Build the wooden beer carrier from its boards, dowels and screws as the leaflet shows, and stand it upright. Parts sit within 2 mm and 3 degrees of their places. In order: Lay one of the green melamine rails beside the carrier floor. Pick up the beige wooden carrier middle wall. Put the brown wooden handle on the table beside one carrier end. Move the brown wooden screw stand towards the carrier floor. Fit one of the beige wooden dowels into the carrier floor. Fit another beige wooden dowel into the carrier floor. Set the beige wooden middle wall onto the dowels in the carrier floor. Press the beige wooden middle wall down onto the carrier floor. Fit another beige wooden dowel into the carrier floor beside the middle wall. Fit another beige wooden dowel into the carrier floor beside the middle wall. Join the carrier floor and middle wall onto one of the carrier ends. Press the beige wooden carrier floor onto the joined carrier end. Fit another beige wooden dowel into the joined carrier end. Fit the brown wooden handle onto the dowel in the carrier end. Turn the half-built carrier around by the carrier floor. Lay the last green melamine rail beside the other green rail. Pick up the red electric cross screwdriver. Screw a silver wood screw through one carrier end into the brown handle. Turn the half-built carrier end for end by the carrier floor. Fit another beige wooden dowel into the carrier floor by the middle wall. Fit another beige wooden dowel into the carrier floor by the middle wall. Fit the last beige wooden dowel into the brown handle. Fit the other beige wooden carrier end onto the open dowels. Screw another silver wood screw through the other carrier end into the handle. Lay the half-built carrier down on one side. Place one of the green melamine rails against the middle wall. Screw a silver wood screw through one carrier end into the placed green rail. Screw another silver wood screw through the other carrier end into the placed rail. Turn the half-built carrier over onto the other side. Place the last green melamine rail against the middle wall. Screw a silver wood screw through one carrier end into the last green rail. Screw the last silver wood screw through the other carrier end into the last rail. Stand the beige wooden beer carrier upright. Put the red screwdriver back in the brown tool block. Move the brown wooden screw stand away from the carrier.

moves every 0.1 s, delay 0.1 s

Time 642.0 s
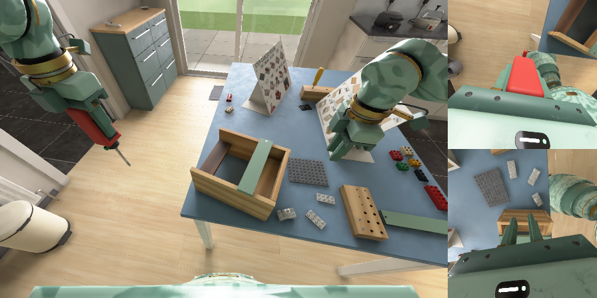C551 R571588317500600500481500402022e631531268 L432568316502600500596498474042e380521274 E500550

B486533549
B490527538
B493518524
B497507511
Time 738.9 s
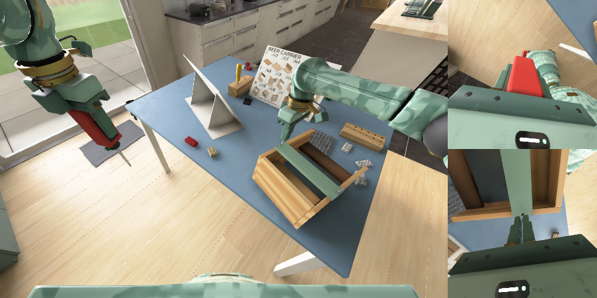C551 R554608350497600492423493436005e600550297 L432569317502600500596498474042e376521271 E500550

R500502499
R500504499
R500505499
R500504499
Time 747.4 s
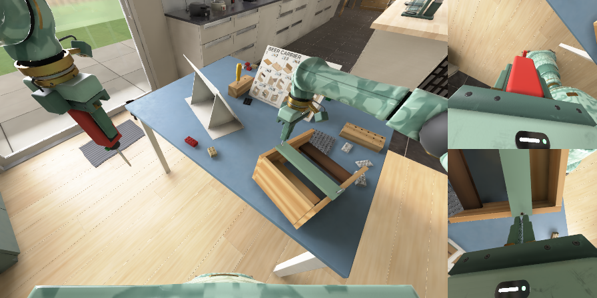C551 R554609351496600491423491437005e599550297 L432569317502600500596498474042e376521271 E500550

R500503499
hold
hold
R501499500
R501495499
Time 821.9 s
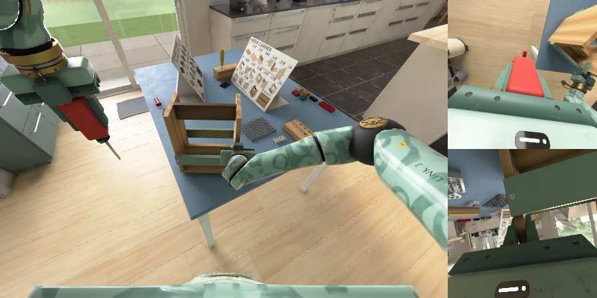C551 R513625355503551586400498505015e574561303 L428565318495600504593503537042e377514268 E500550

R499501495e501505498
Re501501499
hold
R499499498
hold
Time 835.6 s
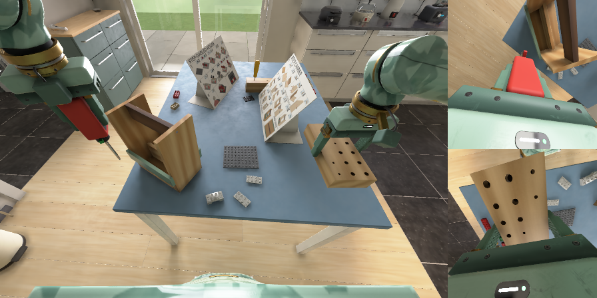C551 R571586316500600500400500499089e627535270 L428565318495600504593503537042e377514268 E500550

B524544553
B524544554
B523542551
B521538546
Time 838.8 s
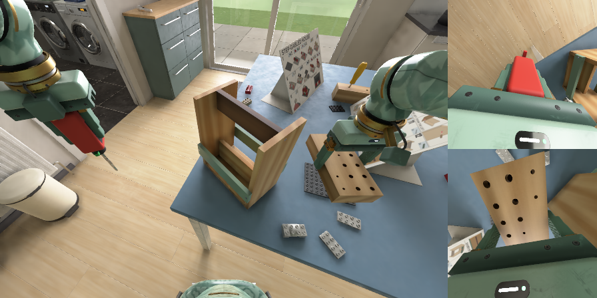C551 R571588307500600499400500499089e629541265 L428567310495600503593503537042e374516263 E500550

R500520499e502525504 L500520499e497524504
R500519500e502523504 L500519499e497523504
R499517499e502521503 L500518499e497522503
R500515498e502519503 L500515498e498520503
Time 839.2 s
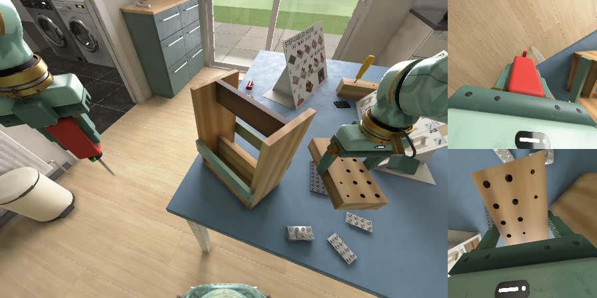C551 R571588303500600499400500499089e630541263 L428567306495600503593503537042e373517261 E500550

R500513498e502519503 L500513498e498519502
R500508499501500500500e502517503 L500508498501500500500e498516502
Re501510502
hold
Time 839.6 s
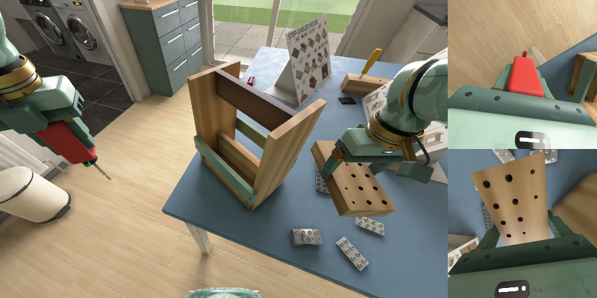C551 R571586299500600500400500499089e631542260 L428565302495600504593503537042e372517258 E500550

hold
R500499499
hold
R500499500500501500500
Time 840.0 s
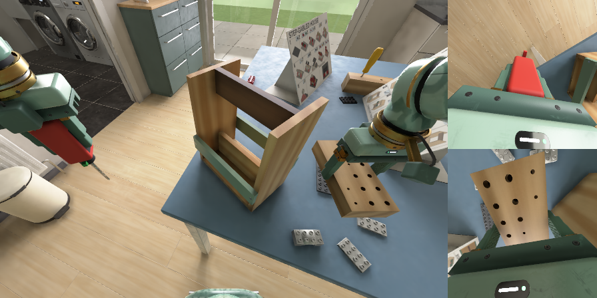C551 R571585299500600500400500499089e631542260 L428564301495600504593503537042e372517258 E500550

R503500505500505500500
R506502511500509500500
R510504516500514500500
R512505519501517500500
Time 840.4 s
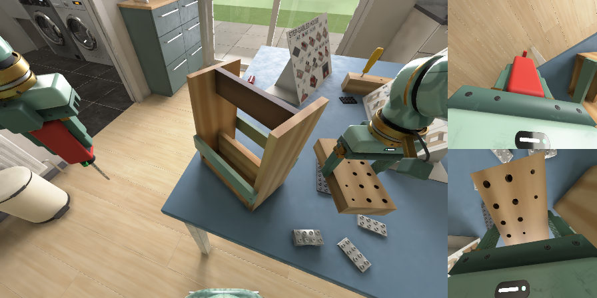C551 R573586302500600499400500509089e631542260 L428564301495600504593503537042e372517258 E500550

R513505521501518500500
R513505522500519500500
R512505522500519500500
R513505522501519500500
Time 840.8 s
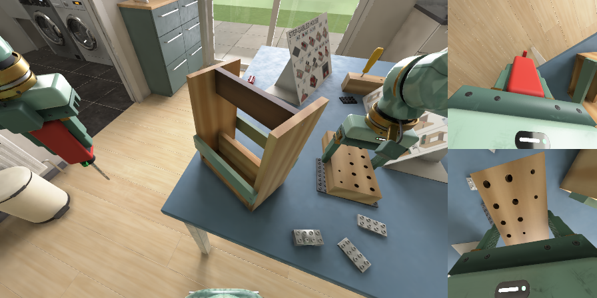C551 R577589310500600499405500532089e630543261 L428564301495600504593503537042e372517258 E500550

R513505522501519499500
R513505521501519499500
R512504522501519500500
R513504522501519500500
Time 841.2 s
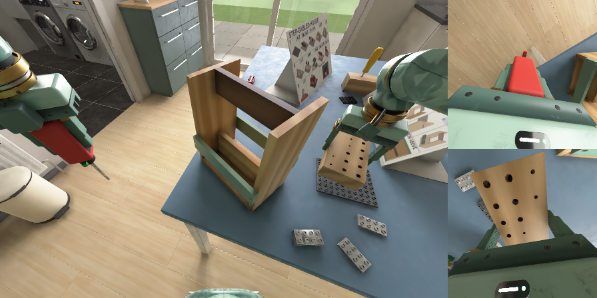C551 R583592321500600500420500560089e628544265 L428564301495600504593503537042e372517257 E500550

R513505522500519500500
R513505521500519500500
R512504522501519500500
R513504522501518499500
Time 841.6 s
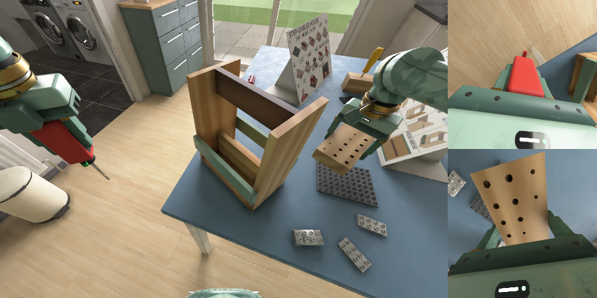C551 R589595330500600499440501580089e626545269 L428564301495600504593503537042e372517257 E500550

R512504522501518500500
R513504522501519500500
R513504522501519500500
R513504522501519499500
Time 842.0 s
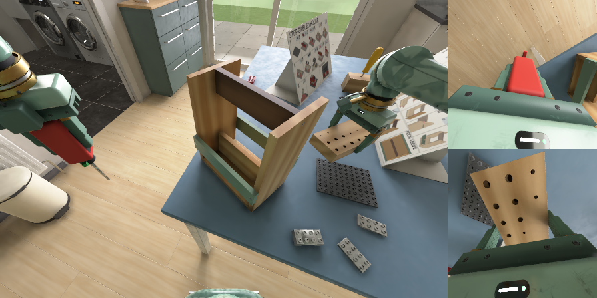C551 R593597339500600499461500592089e623546272 L428564301495600504593503537042e372517257 E500550

R512504522501519499500
R512504522501519500500
R513504522501519500500
R513504522501519500500
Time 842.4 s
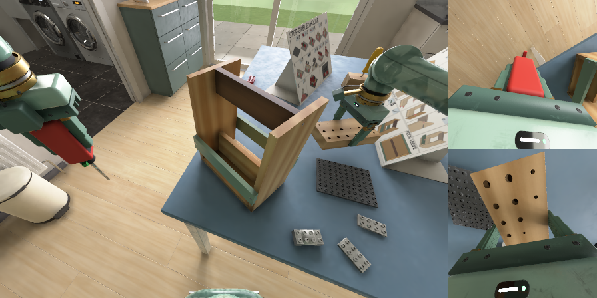C551 R600601349500600500492500600089e617547280 L428564301495600504593503537042e372517257 E500550

R512504522501519500500
R512504522501519499500
R513506522501518499500
R511509520501517500500
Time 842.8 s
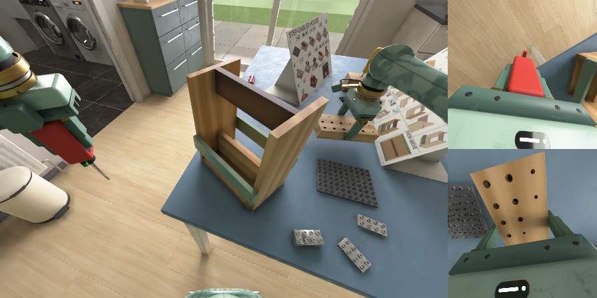C551 R604603358500600500517500599089e610547285 L428564301495600504593503537042e372517257 E500550

R508515513501511500500
R504520506500505499500
R501520502500502499500
R499514501
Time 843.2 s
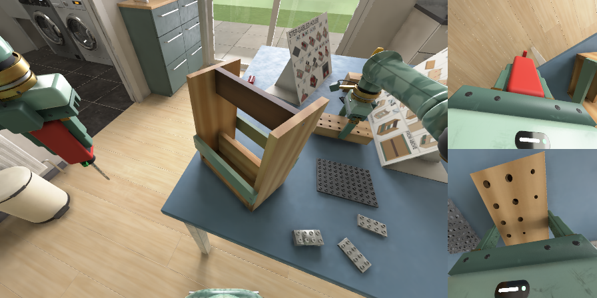C551 R608610364499600500533501594089e601550292 L428564301495600504593503537042e372517257 E500550

R500506500
R500501499
hold
hold
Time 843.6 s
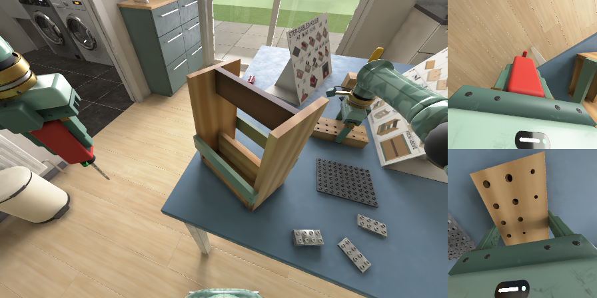C551 R608615364499600500534500594089e599552293 L428564301495600504593503537042e372517258 E500550

R500500500
R500501500
hold
hold
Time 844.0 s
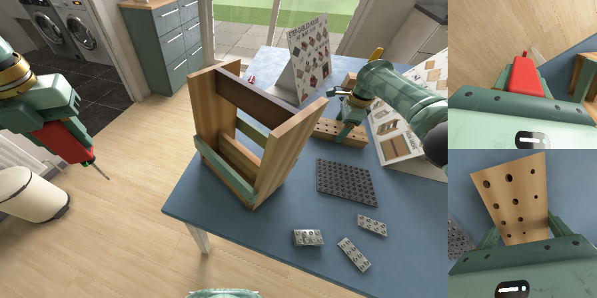C551 R608615364499600499534501594089e598552293 L428564301495600504593503537042e372517258 E500550

R500503500501500499521
hold
hold
hold
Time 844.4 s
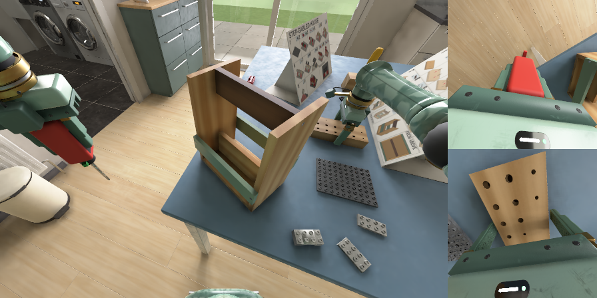C551 R608616364500600500534500594110e599552293 L428564301495600504593503537042e372517258 E500550

R500492499
R500480499
R499469497
R496463492500502501500e519482491
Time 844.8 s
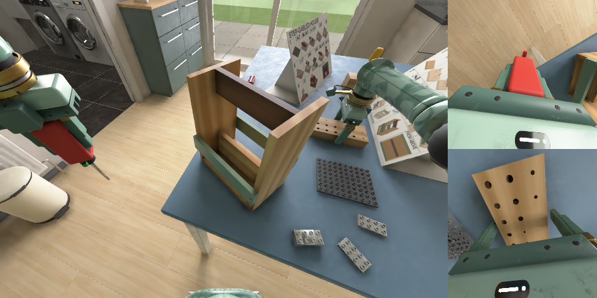C551 R608610364500600500534500594110e602549291 L428564301495600504593503537042e372517258 E500550

R490465481500507501500e530482482
R482472467500512500500e538486472
R476478456499515500500e538488467
R473481452499516501500
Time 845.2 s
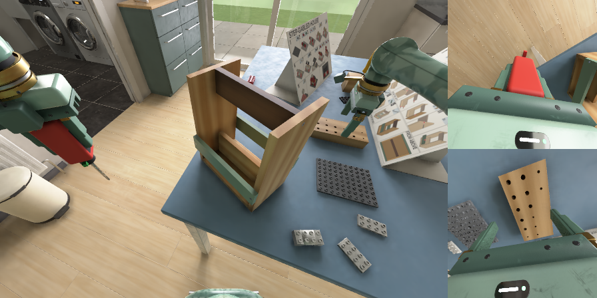C551 R604598357501600501543499590110e612544284 L428564301495600504593503537042e372517258 E500550

R473481452499516502500
R473481453499516502500
R473481452498516501500
R473481453498515501500
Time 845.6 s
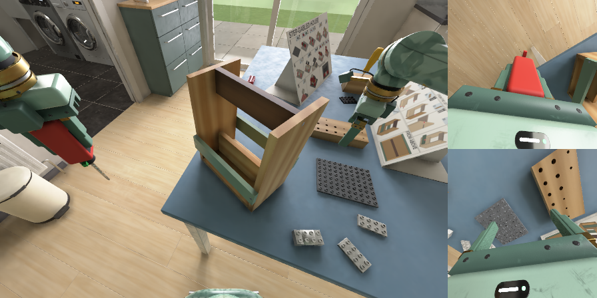C551 R592590337500600502562498578110e624539271 L428564301495600504593503537042e372517258 E500550

R473481453499516501500
R473481453499516501500
R473481453498516501500
R474481454498516501500
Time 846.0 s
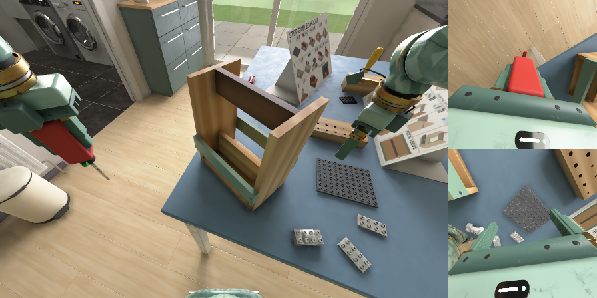C551 R581582318501600502578499562110e629534263 L428564301495600504593503537042e372517258 E500550

R477483459499514501500
R481487467499511501500
R488492478498507501500
R494496490
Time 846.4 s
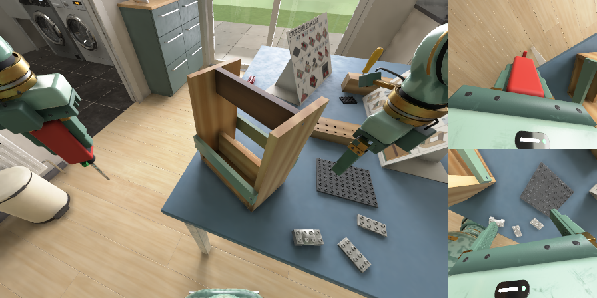C551 R571575300500600501590499544110e631529259 L428564301495600504593503537042e372517258 E500550

R498499497499501500500
hold
hold
hold
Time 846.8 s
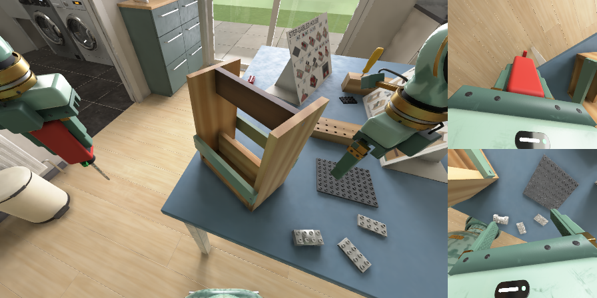C551 R570575299500600500591500542110e631529260 L428564301495600504593503537042e372517258 E500550

hold
R500499500
R499499500
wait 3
R500496499 L500496499
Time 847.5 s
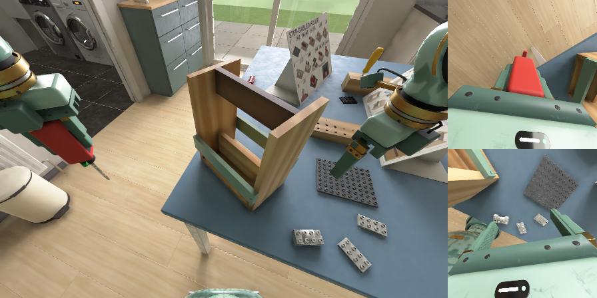C551 R570574299500600500591500542110e631528260 L428564301495600504593503537042e372517258 E500550

R500489499e500491497 L500489498e501491498
R500481498501500500500e499482495 L500480498501500500500e502482496
R500475497e498477495 L501473498e502476495
R501473498e498478496 L501472498e503475496
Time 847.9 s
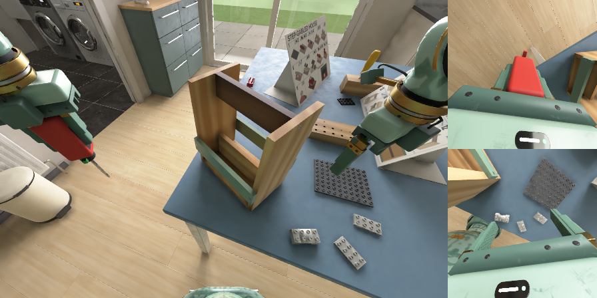C551 R570573302500600501591500542110e630528261 L428563304495600505593503538042e373517259 E500550

R501475501e498478496 L500475500e503476496
R500481500e498480497 L500480500e502479497
R500480500e498479497 L500479500e502478497
R500480500e498478497 L500479500e503476497
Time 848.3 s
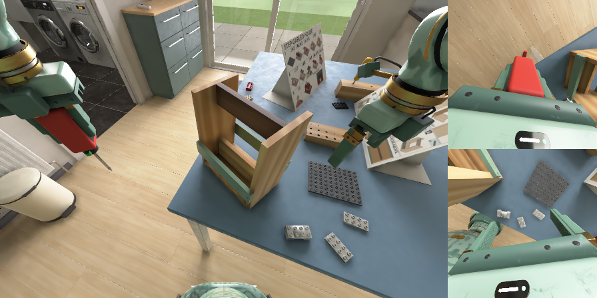C551 R570573305500600501591500542110e629529264 L428563308495600505593503538042e374517262 E500550

R500486500e498482497 L500485500e502480498
R500495500499500500500
hold
hold
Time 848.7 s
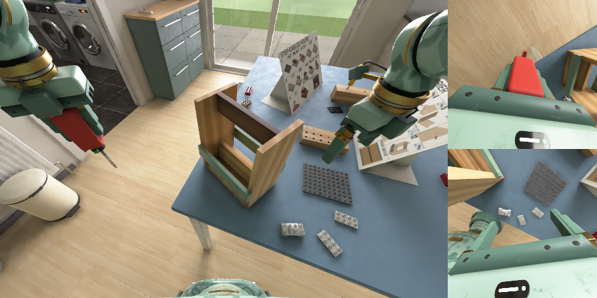C551 R570576309500600499591500542110e628530267 L428566311495600505593503538042e374517264 E500550

L500497500500500500500
hold
R500499499
B499498499
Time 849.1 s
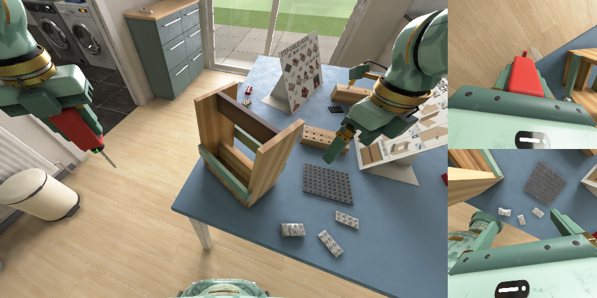C551 R570575309500600500591500542110e628529267 L428565311495600504593503538042e374517264 E500550

B498495499
B496492498
B494489496
B492485495
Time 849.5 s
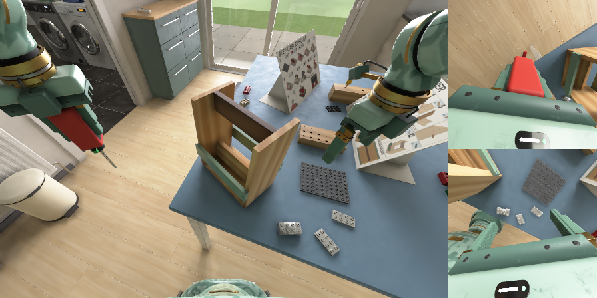C551 R570575309500600500591500542110e628529267 L428565311495600504593503538042e374517264 E500550

B490482495
B489479494
B488476493
B486472492
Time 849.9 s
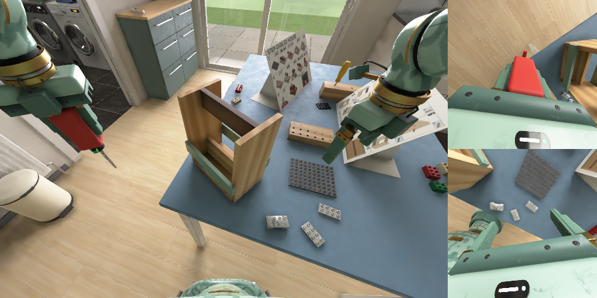C551 R570575309500600500591500542110e627529267 L428565311495600505593503538042e373517264 E500550

B484470491
B483468490
B482465489
B480462489
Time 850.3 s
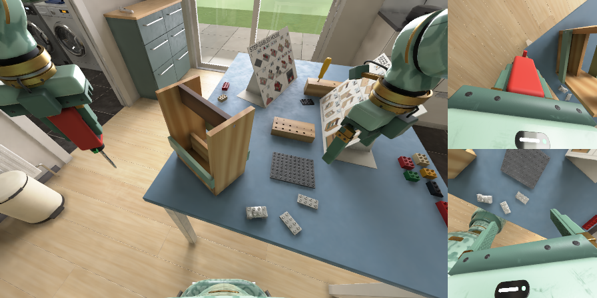C551 R570575309500600500591500542110e629529266 L428565311495600504593503537042e375517264 E500550

B479460488
B478458487
B477456487
B476454486
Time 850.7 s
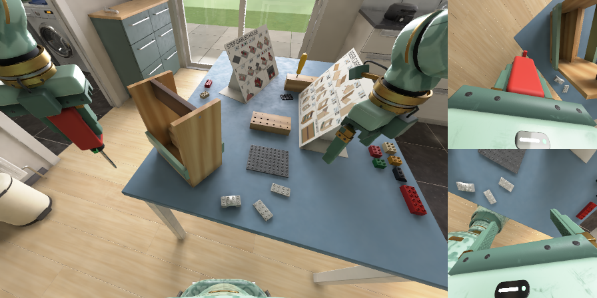C551 R570575309500600500591500542110e629529266 L428565311495600504593503538042e374517264 E500550

B476453486
B475452485
B474451485
B474450485
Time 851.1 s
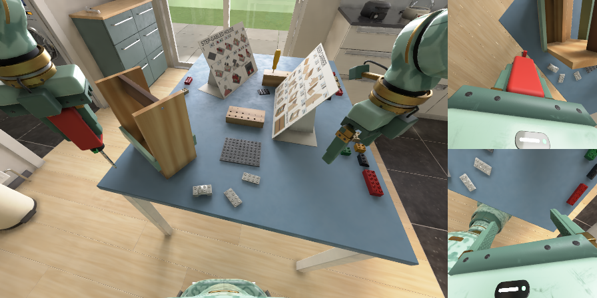C551 R570575309500600500591500542110e628529266 L428565311495600504593503538042e374517264 E500550

B473449485
B473449485
B473449485
B473449484
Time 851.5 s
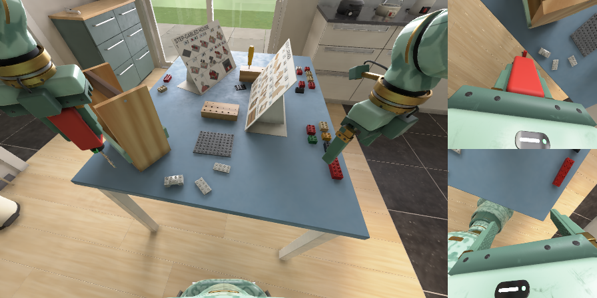C551 R570575309500600500591500542110e625529269 L428565311495600505593503538042e371517265 E500550

B473449484
B473449485
B474450485
B474451485
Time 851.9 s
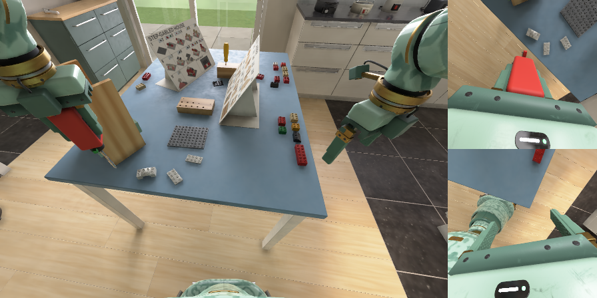C551 R570575309500600500591500542110e628529267 L428565311495600505593503538042e374517264 E500550

B475452485
B476453486
B477455487
B477457487
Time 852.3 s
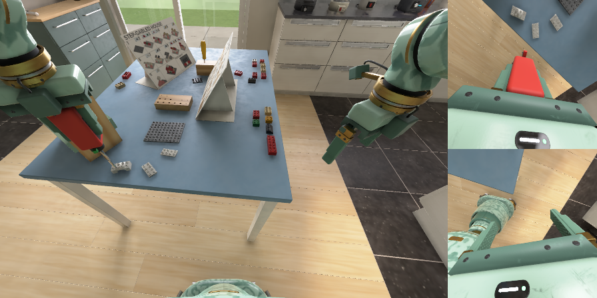C551 R570575309500600500591500542110e628529266 L428565311495600504593503538042e374517264 E500550

B478459487
B479461488
B481462489
B482465490
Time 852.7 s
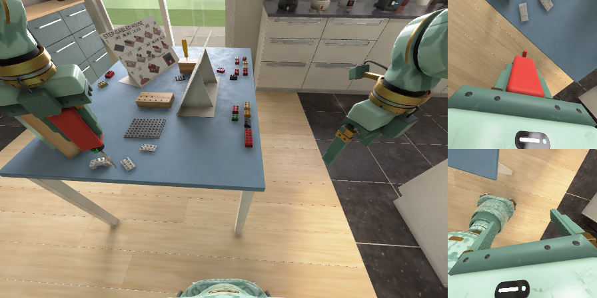C551 R570575309500600500591500542110e628529267 L428565311495600505593503538042e374517264 E500550

B483468490
B484471491
B486473492
B488476493
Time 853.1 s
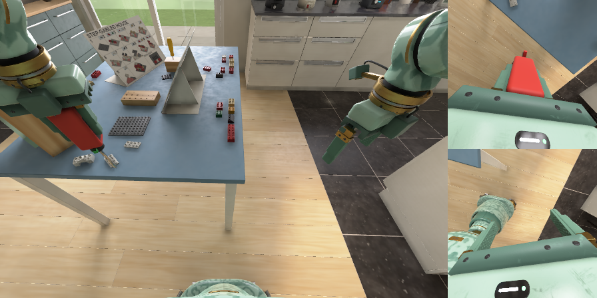C551 R570575309500600500591500542110e628529267 L428565311495600505593503538042e374517264 E500550

B490479494
B491483495
B493486496
B494489496
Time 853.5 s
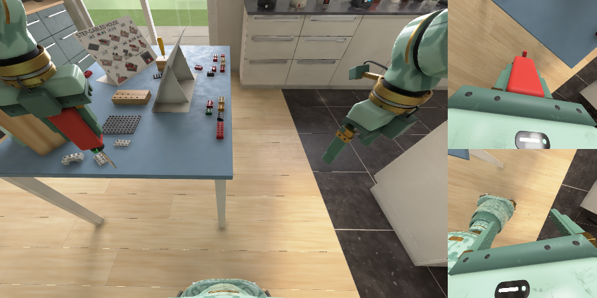C551 R570575309500600500591500542110e627529267 L428565311495600504593503538042e373517264 E500550

B496492497
hold
B499498501
B500496504
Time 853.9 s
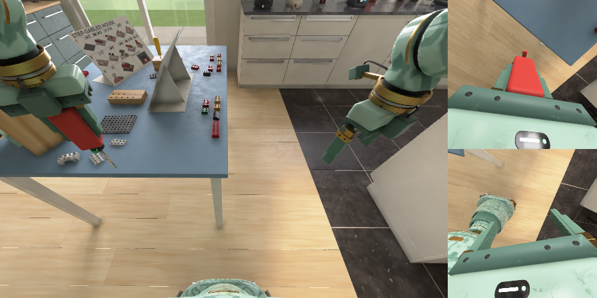C551 R570575309500600500591500542110e628529267 L428565311495600505593503538042e374517264 E500550

B500492509
B500487515
B500483521
B501478526
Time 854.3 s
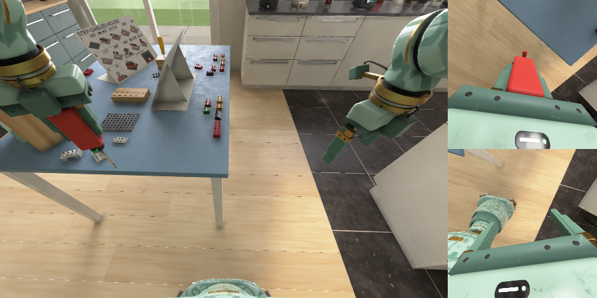C551 R570575309500600500591500542110e628529266 L428565311495600505593503538042e374517264 E500550

B501474531
B501470536
B501465540
B502461545
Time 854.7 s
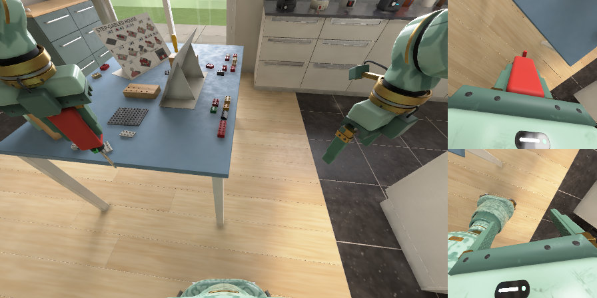C551 R570575309500600500591500542110e627529265 L428565311495600505593503538042e373517266 E500550

B502458549
B502454553
B502451557
B503447562
